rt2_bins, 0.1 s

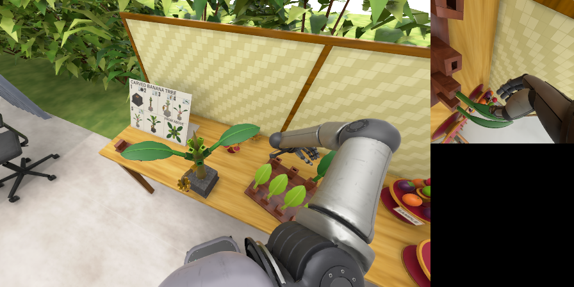R 323 -536 188, -80 -43 -42, 51 -85 -10, 25, tips 12 20 105, 18 58 105, 4 58 105, -10 59 102. Base. Camera 123 -24 744, 59 -18 -79, -29 -96 0

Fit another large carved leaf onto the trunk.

0 123 126 126 129 127 128 175 128 128 128 128 128 128 128 128 128 128 128 128 128 128 128
